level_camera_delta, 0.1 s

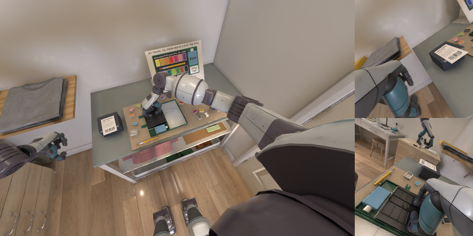R -159 705 495, 10 99 -9, -93 6 -37, 9, tips 24 37 134, 27 76 135, 9 55 79. L -557 621 223, 0 100 -1, 38 -1 -92, 17, tips 24 -32 133, 26 -84 135, 8 -54 93. Camera 733, 0 83 55, 100 0 0

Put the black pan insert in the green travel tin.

R498505500501500503491t501511495i502490495m500500500 L500500500500500500501t500500500i500500500m500500500
